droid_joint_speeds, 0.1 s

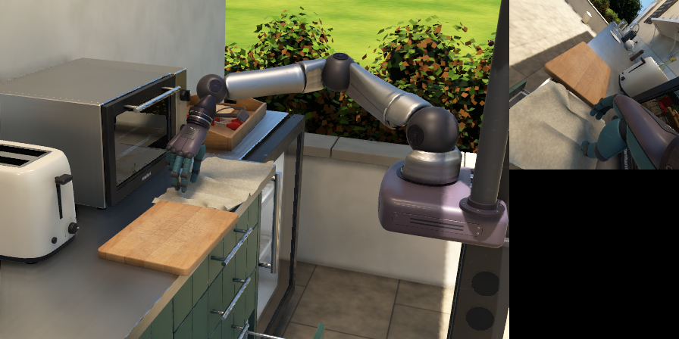R joints 40 79 83 80 -49 57 -59, 613 115 953, 10 2 -99, 7 100 3, 50, tips 15 15 124, 24 80 126, 6 80 125, -10 40 66, -21 39 59. Torso joints 700. Camera 30 1467 1535, 27 -90 -35, -95 -30 3

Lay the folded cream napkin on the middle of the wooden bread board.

[-0.01, -0.08, -0.04, 0.17, 0.02, -0.01, 0.20, 0.50, 0.000, -0.036, 0.000, 0.000, 0.000, 0.000, 0.000, 0.000, 0.000, 0.000, 0.000, 0.000, 0.000, 0.000, 0.000, 0.000]
